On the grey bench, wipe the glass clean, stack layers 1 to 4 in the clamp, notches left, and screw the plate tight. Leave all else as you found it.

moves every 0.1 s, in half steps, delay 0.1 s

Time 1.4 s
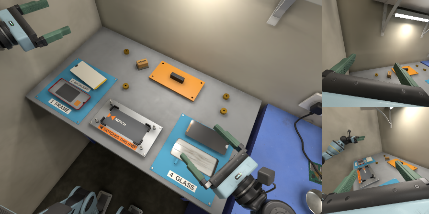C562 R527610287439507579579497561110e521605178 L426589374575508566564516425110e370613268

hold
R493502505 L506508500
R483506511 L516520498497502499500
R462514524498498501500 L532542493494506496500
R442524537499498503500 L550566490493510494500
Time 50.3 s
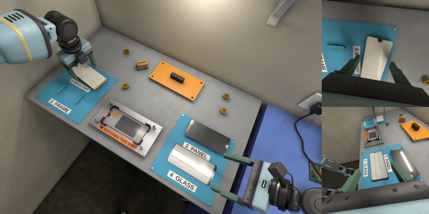C562 R543629272429557541550500587088e552598177 L426651370499600500562500578084e392570306

L500508500
hold
hold
L500500500501498499478
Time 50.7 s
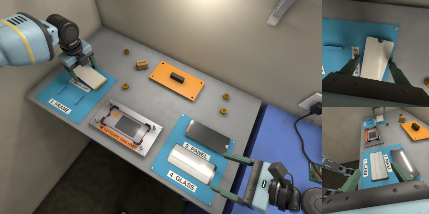C562 R543629272429557541550500587088e552598177 L426652370499600500562500578084e393571306

hold
L500500500500500500500
hold
hold
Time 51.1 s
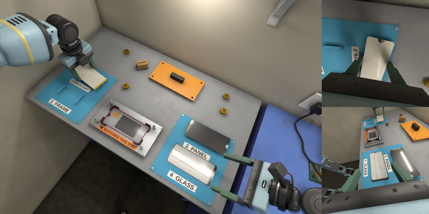C562 R543629272429557541550500587088e552598177 L426652370500600501562500579067e392571306

hold
L500486500
L500468497
L507450487
L520444472500498500500
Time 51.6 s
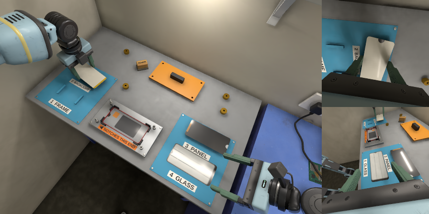C562 R543629272429557541550500587088e552598177 L426646369500600501562500579067e389568306

L542458448500496500500
L556478426499494499500
L566490413499494499500
L569494411499494499500
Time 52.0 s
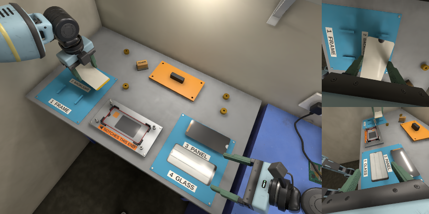C562 R543629272429557541550500587088e552598177 L436640357500600501559499580067e383565304

L571496406497494500500
L571496406497494500500
L571496409500492500500
L571496409500492500500
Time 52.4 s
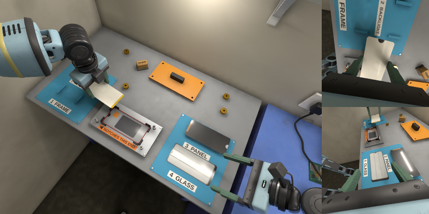C562 R543629272429557541550500587088e552598177 L453639335499600501555500584067e385569303

L571494412499494499500
L565496418499494499500
L550504434
L536512454500496500500
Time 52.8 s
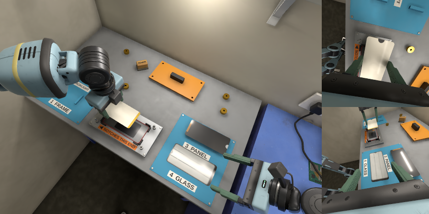C562 R543629272429557541550500587088e552598177 L465638319500600501551499586067e392577301

L519516476
L507516490
L501510499
L500506500
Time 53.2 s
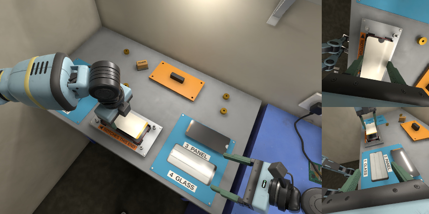C562 R543629272429557541550500587088e552598177 L469642314500600501550500586067e394580300

hold
hold
hold
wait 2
L499514501
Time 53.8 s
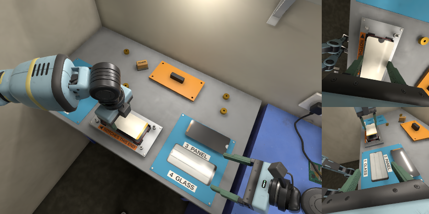C562 R543629272429557541550500587088e552598177 L469642315500600501550499586067e394580300

L499526501
L500530500
L501528499
L500524500
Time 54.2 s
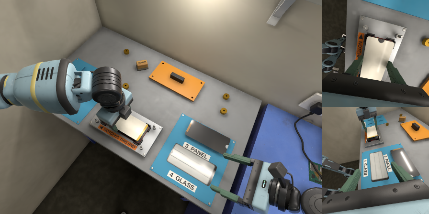C562 R543629272429557541550500587088e552598177 L469648315500600501550500586067e395582299

L500516500500500500510
L500508500
hold
hold
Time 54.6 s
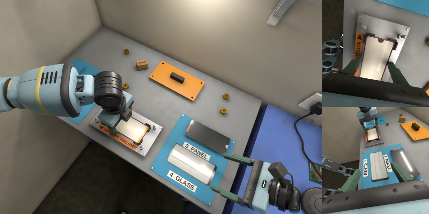C562 R543629272429557541550500587088e552598177 L469650315500600501550500586077e395583299

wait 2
L500484500
L501466499503504500500
L513452490513516499500
L524450479523530500500
